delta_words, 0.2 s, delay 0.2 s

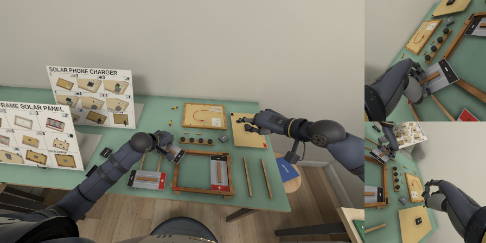R 274 487 342, -5 94 34, -71 -27 65, 0, tips 32 78 94, 29 109 121, 5 40 64, -10 37 59, -22 38 54. L -71 638 341, -1 100 0, -51 0 -86, 2, tips 17 -34 106, 19 -57 108, 7 -45 62, -10 -43 56, -22 -42 51. Base. Camera 677, 0 79 62, 100 0 0

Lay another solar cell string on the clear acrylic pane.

R right 0t500500500i499500500m500500500r500500500l500500500 L right 42 near 25 cw 18 close 2t500496499i501505498m500500500r500500500l501500500 B500500500
